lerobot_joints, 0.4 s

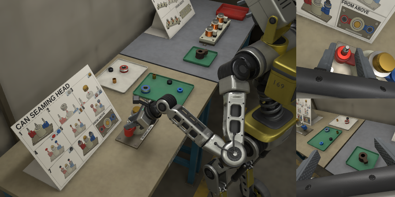R joints 4 59 34 124 -65 75 -31, 373 -266 323, 50 80 -34, 86 -50 9, 110. L joints -46 32 61 132 -135 68 20, 273 547 110, 62 38 -69, 53 -85 1, 39. Torso joints 435. Base. Camera -478 1060 1004, 59 -48 -65, -64 -77 -1
{"right_j1.pos": 4.3, "right_j2.pos": 58.7, "right_j3.pos": 34.0, "right_j4.pos": 124.0, "right_j5.pos": -64.7, "right_j6.pos": 75.3, "right_j7.pos": -30.8, "right_grip.pos": 100, "left_j1.pos": -46.0, "left_j2.pos": 32.3, "left_j3.pos": 61.0, "left_j4.pos": 132.3, "left_j5.pos": -134.6, "left_j6.pos": 68.0, "left_j7.pos": 20.3, "left_grip.pos": 35, "t1.pos": 435.4, "forward.pos": 0.0, "left.pos": 0.0, "turn_left.pos": 0.0}

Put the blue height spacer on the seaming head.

{"right_j1.pos": 4.3, "right_j2.pos": 58.8, "right_j3.pos": 33.9, "right_j4.pos": 124.0, "right_j5.pos": -64.8, "right_j6.pos": 75.3, "right_j7.pos": -30.9, "right_grip.pos": 100, "left_j1.pos": -48.2, "left_j2.pos": 35.9, "left_j3.pos": 70.5, "left_j4.pos": 139.1, "left_j5.pos": -122.0, "left_j6.pos": 75.5, "left_j7.pos": 18.1, "left_grip.pos": 35, "t1.pos": 435.5, "forward.pos": -0.2, "left.pos": 0.0, "turn_left.pos": 0.0}
